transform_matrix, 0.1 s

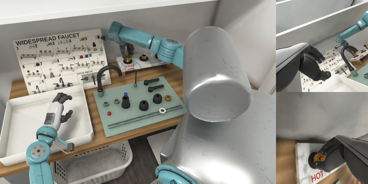R 666 -375 96, -9 2 -100, 11 -99 -3, 27, tips 16 26 124, 21 67 125, 4 68 125. L 588 109 148, 35 -78 -52, -37 39 -84, 40, tips 15 -19 124, 21 -75 125, 4 -74 125. Base. Camera 81 375 709, 40 -60 -69, -82 -57 2
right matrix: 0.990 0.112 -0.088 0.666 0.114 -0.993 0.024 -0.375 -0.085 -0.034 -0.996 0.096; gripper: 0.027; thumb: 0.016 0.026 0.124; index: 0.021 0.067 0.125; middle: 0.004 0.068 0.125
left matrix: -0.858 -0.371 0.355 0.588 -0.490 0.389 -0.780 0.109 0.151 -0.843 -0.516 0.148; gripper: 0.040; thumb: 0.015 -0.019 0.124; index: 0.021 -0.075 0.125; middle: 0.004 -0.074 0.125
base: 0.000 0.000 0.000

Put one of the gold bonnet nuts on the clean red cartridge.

right matrix: 0.990 0.130 -0.063 0.666 0.131 -0.991 0.018 -0.375 -0.060 -0.026 -0.998 0.095; gripper: 0.012; thumb: 0.016 0.037 0.121; index: 0.020 0.059 0.123; middle: 0.005 0.063 0.124
left matrix: -0.859 -0.370 0.355 0.588 -0.490 0.389 -0.780 0.109 0.151 -0.844 -0.515 0.148; thumb: 0.014 -0.019 0.124; middle: 0.004 -0.075 0.125
